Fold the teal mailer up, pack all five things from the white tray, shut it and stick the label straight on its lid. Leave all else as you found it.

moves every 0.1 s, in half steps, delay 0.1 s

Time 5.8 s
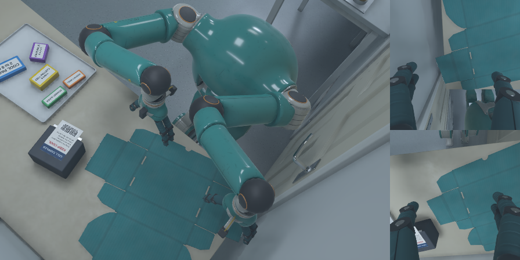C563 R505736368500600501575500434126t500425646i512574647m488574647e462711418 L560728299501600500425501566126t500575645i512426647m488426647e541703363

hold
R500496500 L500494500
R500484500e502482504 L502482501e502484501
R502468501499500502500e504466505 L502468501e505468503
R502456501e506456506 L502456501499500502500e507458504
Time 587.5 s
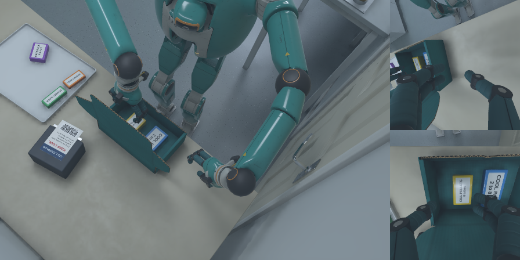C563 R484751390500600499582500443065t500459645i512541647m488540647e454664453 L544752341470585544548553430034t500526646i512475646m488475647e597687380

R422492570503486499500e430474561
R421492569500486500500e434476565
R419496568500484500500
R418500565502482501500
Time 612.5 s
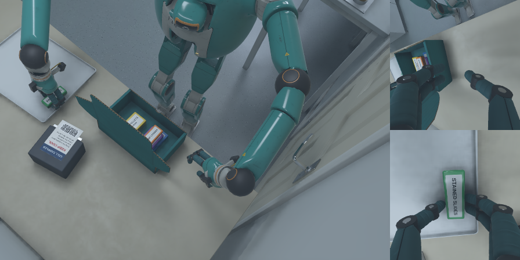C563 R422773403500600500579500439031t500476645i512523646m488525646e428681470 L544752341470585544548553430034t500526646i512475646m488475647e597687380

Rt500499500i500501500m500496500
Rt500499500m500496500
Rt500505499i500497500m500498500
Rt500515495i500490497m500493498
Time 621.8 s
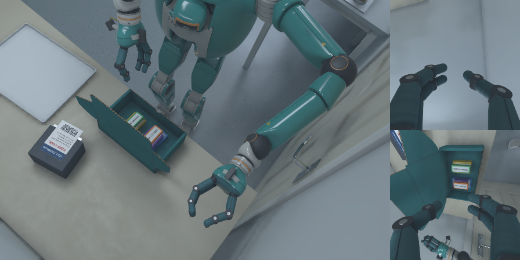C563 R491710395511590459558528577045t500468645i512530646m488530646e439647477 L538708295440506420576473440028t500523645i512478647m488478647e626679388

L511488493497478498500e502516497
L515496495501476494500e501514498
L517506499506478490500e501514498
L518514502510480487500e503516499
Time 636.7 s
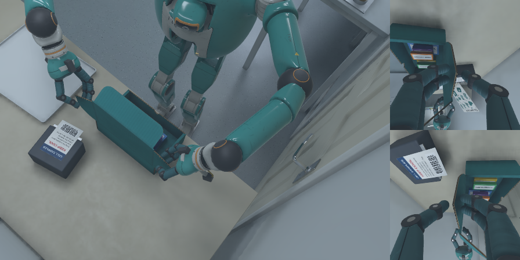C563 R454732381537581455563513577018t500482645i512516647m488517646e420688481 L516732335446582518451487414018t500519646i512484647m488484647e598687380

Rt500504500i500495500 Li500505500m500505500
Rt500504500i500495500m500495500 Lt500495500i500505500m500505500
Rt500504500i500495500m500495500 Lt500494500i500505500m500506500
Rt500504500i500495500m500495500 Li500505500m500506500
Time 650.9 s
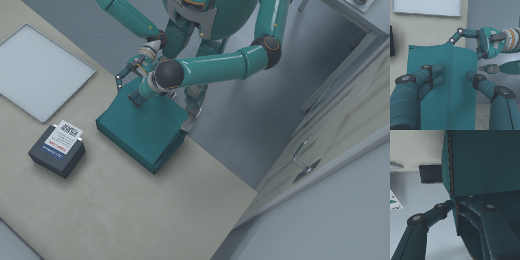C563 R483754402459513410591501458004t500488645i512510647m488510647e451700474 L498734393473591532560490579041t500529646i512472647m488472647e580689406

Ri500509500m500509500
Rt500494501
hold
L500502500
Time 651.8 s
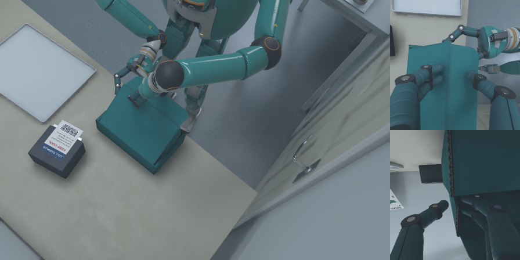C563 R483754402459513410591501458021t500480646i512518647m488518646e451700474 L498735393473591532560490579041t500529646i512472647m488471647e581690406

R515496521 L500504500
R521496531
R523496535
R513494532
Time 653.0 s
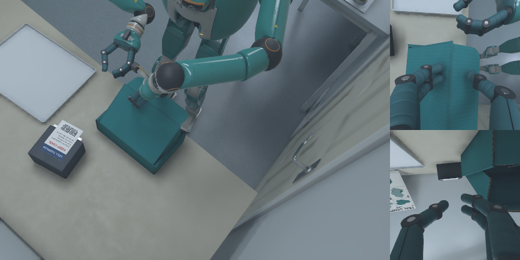C563 R469745416462529412590489458021t500480646i512518647m488518646e433685491 L498736393473591531560491579041t500529646i512472647m488471646e581691406

R463504438539500437500e476442546
R467502442535500442500
R470502449531500449500
R474506454529498452500
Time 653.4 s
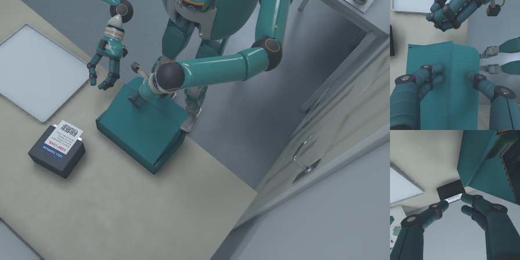C563 R462747403481564425579465450021t500480646i512518647m488518646e430675498 L498736393472591531560491579041t500529646i512472647m488472646e581690406

R477502458523500458500
R479500461520500463500e508502486
R478504463521500466500e499536486 Lm500500501
R478506463521500466500e498562480
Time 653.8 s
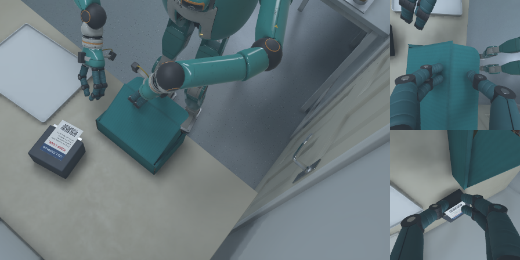C563 R457748394503578438566452442021t500480646i512518647m488518646e431676495 L498736393472591531560491579041t500529646i512472647m488472646e581691406

R482508464521500466500e505574473
R483510462521500466500e522572460
R488512458520500468500
R516516444515500476500
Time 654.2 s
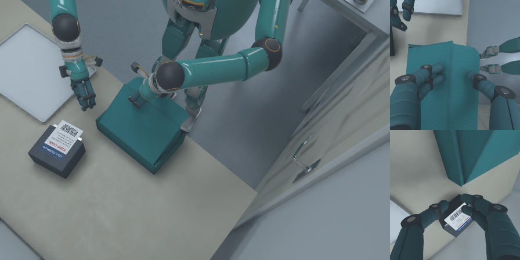C563 R454750386524584451553447434021t500480646i512518647m488518646e436691486 L498736393473591531560491579041t500529646i512472647m488472647e581690406

R542528434507500488500 Lm500500499
R542540446
R524548468
R509554485
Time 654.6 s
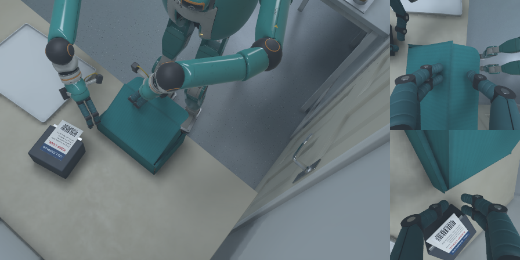C563 R461756374532584456548446431021t500480646i512518647m488518646e452700473 L498736393473591532560491579041t500529646i512472647m488471647e581691406

R502556497
R502544504 Lm500501500
R506524509
R505510508
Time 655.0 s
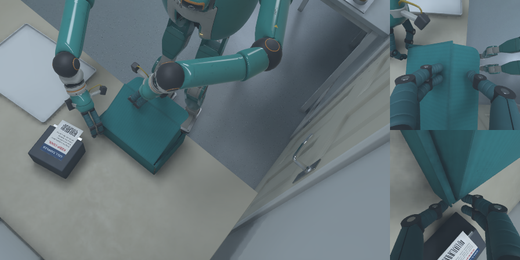C563 R463767374531584455548446431021t500480646i512518647m488518646e453705473 L498736393473591532560491579041t500529646i512472647m488471646e581691406

hold
hold
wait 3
R500498500
hold
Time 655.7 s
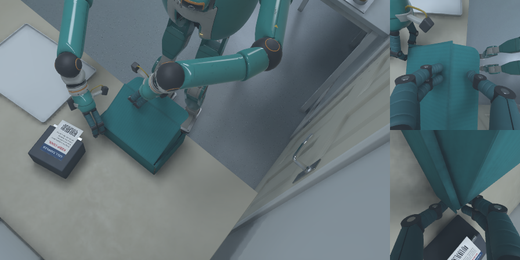C563 R463767374531584455548446431021t500480646i512518647m488518646e452705474 L498736393473591532560491579041t500529646i512472647m488471646e581690406

hold
hold
L503508502480498514500
L507514504462498528500
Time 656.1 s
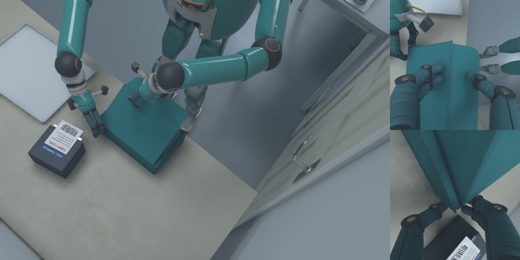C563 R463767374531584455548446431021t500480646i512518647m488518646e452705474 L498737393469591526560498580041t500529646i512472647m488471646e585691405

L509516508456500534500
L507516507456500534500
L502520504456500534500
L500524500457500532500
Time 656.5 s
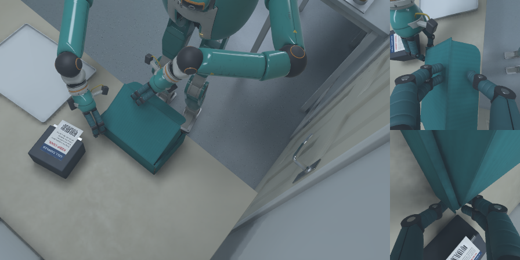C563 R463767374531584455548446431021t500480646i512518647m488518646e452705474 L499740394446584495555540573041t500529645i512472647m488472646e604694404

L496526495469500523500
L492524490484500514500
L489524487494500506500
L493524489
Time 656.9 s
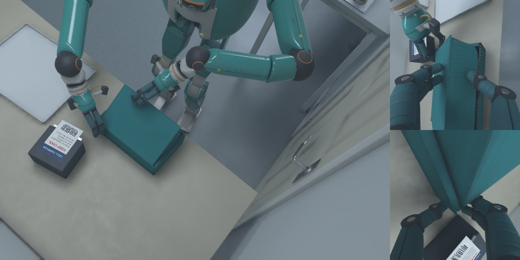C563 R463767374531584455548446431021t500480646i512518647m488518646e452705474 L497745392436575483550557566041t500530645i512472647m488471646e609698405

L495518492
hold
hold
L495506492
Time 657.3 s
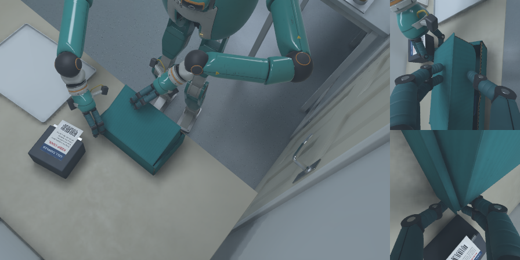C563 R463767374531584455548446431021t500480646i512518647m488518646e452705474 L497746392436575483550557566041t500530645i512472647m488471646e609699405

L495510490497500501500
L498518492
L501522498
L503524502504500498500
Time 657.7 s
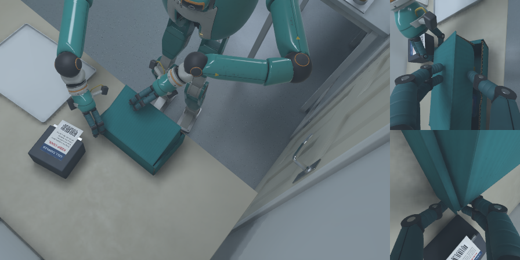C563 R463767374531584455548446431021t500480646i512518647m488518646e452705474 L497749392435574483549558565042t500530645i512472647m488471646e609701405

L505524503508500495500
L503518499t500498500m500502501
Li500501500m500501501
Lt500494498i500504499m500504499
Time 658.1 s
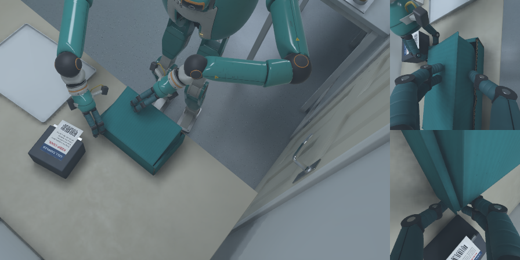C563 R463767374531584455548446431021t500480646i512518647m488518646e452705474 L497752393436576485550555566045t500532646i512472647m488468647e609702405

Lt500492498i500505499m500506499
L500506496502498497500
L510504499507500493500t500493499
L521502501514500488500t500494499m500507499
R500500500t500501499 L527498502517498487500
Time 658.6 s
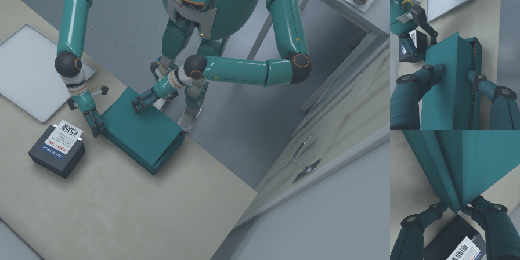C563 R463767374531584455548446431021t500480646i512518647m488518646e452705474 L499752393440579489553550569040t500528645i512475646m488468647e609701405

L527500505516500486500i500502500
Rt500500499 L520510505514500488500t500497500
Rt500499500 L511518505512500491500t500499500m500506499
Rt500499501 Li500499500
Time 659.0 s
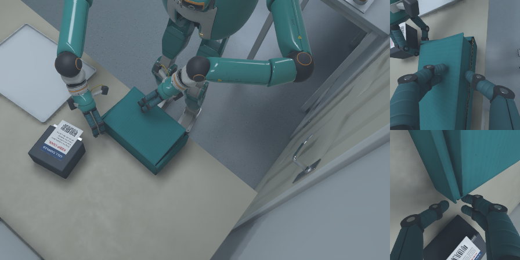C563 R463767374531584455548446431021t500481645i512518647m488518646e452705474 L504753394446584496556539573035t500525645i512477646m488469647e610700405

Lt500502500i500498500m500504499
Lm500503500
Lt500504501i500495501m500502500
L502504501501500498500t500506501i500493501m500499500
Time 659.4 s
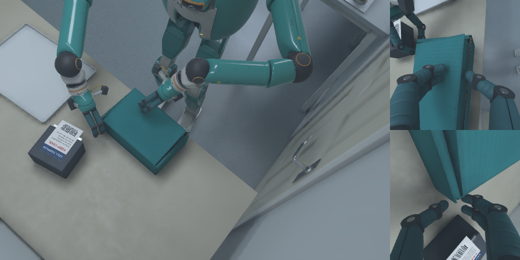C563 R463767374531584455548446431021t500480646i512518647m488518646e452705474 L504753394446584497556538573038t500527645i512475646m488469647e609700405

L503508502502504497500t500506501i500493501m500499500
L507514504505506496500i500495500m500499500
L507518504505504496500e500500500
L506520506504502498500
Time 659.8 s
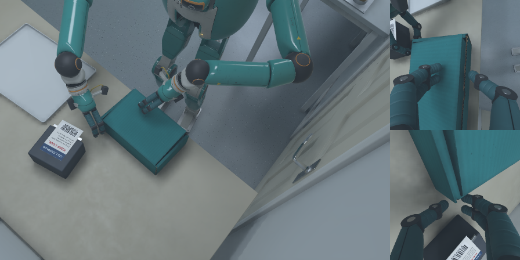C563 R463767374531584455548446431021t500480646i512518647m488518646e452705474 L505755395448585500559536572049t500533646i512468647m488465647e609700405

L505518503t500501500
L503518502m500504500
L502516501501500498500
L500514500m500506500
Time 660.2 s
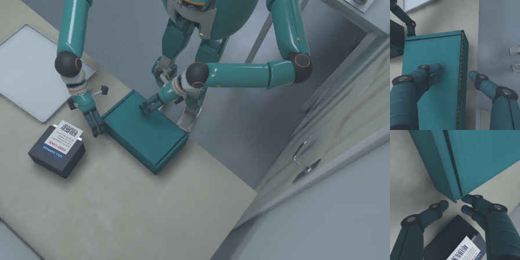C563 R463767374531584455548446431021t500480646i512518647m488518646e452705474 L506759396448586501560535572050t500533646i512468647m488464647e610701405

L500510500m500507499
Lm500507499
Lm500508499
hold
R500496500t500498500i500503500m500503500 L500502500t500495500i500504500m500507499
R502476501 L502490501t500488500i500512500m500513500
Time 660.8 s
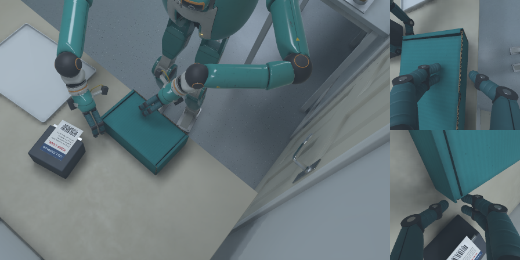C563 R463767375531584455548446431022t500480646i512519647m488519646e452705474 L505759396448586501560535572049t500533646i512468647m488465647e609702405

R501452503t500498500e481464507 L502472501t500488500i500512500
R504424505e477446511 L502442497500504500500t500494500i500511500m500512500
R507412507499502497500e477444514 L508426491498510496500t500495500m500505500
R511424502494510494500 L527440472494522491500m500505500
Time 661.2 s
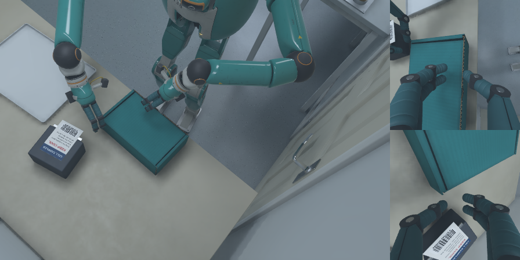C563 R464752375531584455548445431026t500478646i512521647m488521646e447695476 L507749395450586502563535570026t500522646i512481647m488479647e610696405

R515448495489518491500 L545466453489536487500t500493498i500504499m500503499
R520476486485530486500 L556486443487546483500t500498500i500501500m500503500
R521492480478538482500 L557492441485550482500
R521500480476538481500 L552494445485546482500i500499500
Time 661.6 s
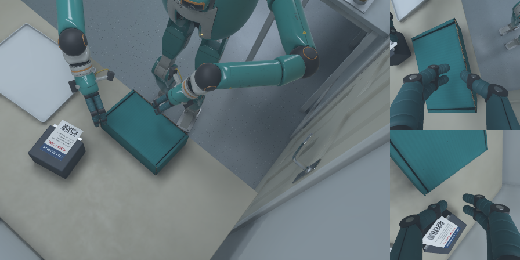C563 R468745372527575439527434430026t500478646i512521647m488521646e441690481 L518744383462592508585531543019t500518645i512483647m488482647e610693405

R520502482478536482500e500464504 L546496451486542484500t500501500
R521502485481532486500e514448492 L542496458488536486500
R516500489486524489500e521454489 L534498467490528489500
R512504491490518489500e515476491 L526500473494522491500
